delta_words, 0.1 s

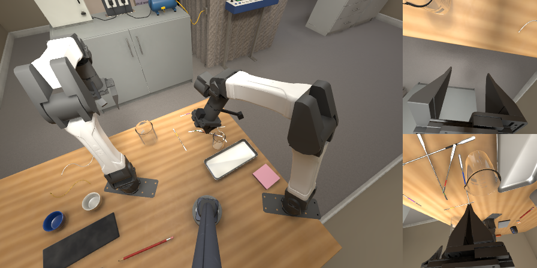R 27 546 380, -40 90 -16, 37 0 -93, 1. L -389 501 459, -2 100 1, -90 -1 -45, 75. Camera 1453, 0 83 56, 100 0 0

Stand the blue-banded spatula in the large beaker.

R left 1 up 3 away 1 tipaway 0 close 1 L right 0 tipaway 0
